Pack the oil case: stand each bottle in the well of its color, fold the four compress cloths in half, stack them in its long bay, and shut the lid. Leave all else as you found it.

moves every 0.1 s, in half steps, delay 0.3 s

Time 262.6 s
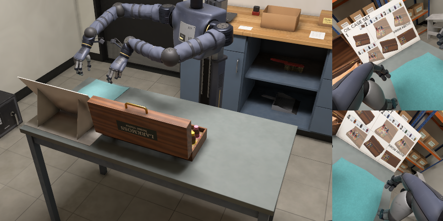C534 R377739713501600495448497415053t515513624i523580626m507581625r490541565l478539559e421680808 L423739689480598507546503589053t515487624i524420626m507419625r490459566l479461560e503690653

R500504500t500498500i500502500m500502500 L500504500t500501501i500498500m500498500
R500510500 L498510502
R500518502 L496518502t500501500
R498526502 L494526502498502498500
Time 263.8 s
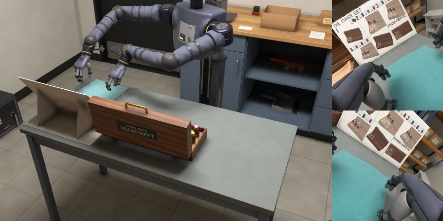C534 R376753714502600496449498414056t515511624i523582626m507583625r490541565l478539559e421685806 L420753691483598506549503587056t515489624i524418626m507417625r490459566l479461560e502700657

R500528500 L500528500
R500524500 L500524500
R500520502 L502520500
R500516500 L502516500
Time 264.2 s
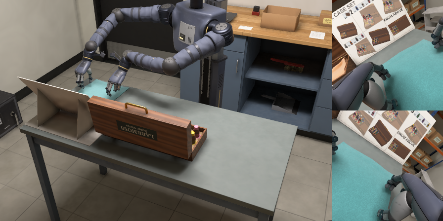C534 R376762714502600497449498414056t515511624i523582626m507583625r490541565l478539559e421688804 L420762691483598507550503587056t515489624i524418626m507417625r490459566l479461560e504707660

R500510498 L500510500
R502506500 L500506500
Rt500501500
hold
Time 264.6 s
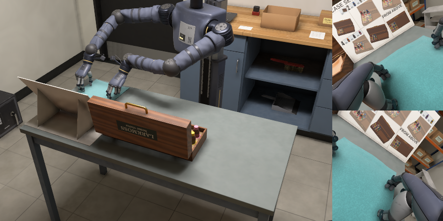C534 R376766714502600496449498414057t515511624i523582626m507583625r490541565l478539559e420690803 L420766691483598506550503587056t515489624i524418626m507417625r490459566l479461560e504709660

R500502500m500499500 Lt501500500
Rt501500500 Lm500501500
Rm499499500
L500504498
R500504500t501503500i500497499m500496500 Lt501497500i500503500m500503500
Rt501507500m500497500 Lt501492500m500504500r500500499l500500499
Rt501516499i500494500m500493499r500500497l501501498 Lt501484499i499507499m500507499r500500497l501500498
Rt502522497i499491499m500490498 Lt501478497i499509499m499511498l501500497
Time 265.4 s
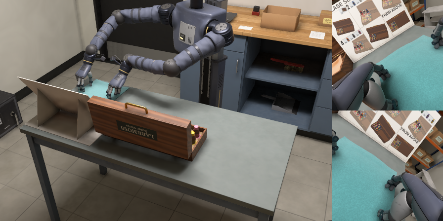C534 R376767714502600497449498414056t514511624i523582626m506583625r490541565l478539559e420690803 L420767691482598506550503587056t515489624i524418626m507418625r490459566l479461560e504710661

Rt502521496i499491499m500490498r500500497l501500497 Lt501480497i499509499m499511498r500500497
Rt501515497i500492499m500491499r500500497l500500498 Lt500488498i500507499m500509499r500500497l501500497
Rt500505500l500500498 L500502500t500497500l500500498
Rt499498501m500497500r500500497l500500498 Lt499503501i501500500m500503500r500500499l500500499
